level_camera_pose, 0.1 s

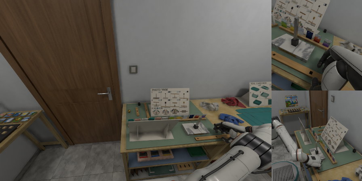R 713 745 450, -27 96 -3, -10 0 100, 23, tips 23 36 155, 24 97 156, 9 62 105, -14 57 93, -30 56 84. Base. Camera 775, 0 53 85, 100 0 0
R678686362473596497490500600023t500500500i500500500m500500500r500500500l500500500 B500500500

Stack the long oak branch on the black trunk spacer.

R678686362474597498490500600023t500501500i500501500
